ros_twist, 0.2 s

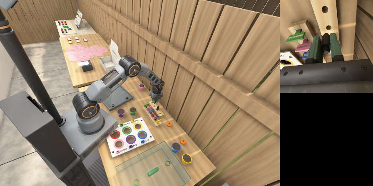R 564 -165 888, 0 -1 -100, 87 -49 1, 19. Base. Camera -181 -493 1691, 62 41 -67, 59 -80 6

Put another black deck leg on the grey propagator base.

twist: {linear: {x: -0.108, y: 0.143, z: 0.157}, angular: {x: 0.00, y: 0.00, z: -0.53}}
gripper: {position: 0.014}
cmd_vel: {linear: {x: 0.000, y: 0.000}, angular: {z: 0.00}}
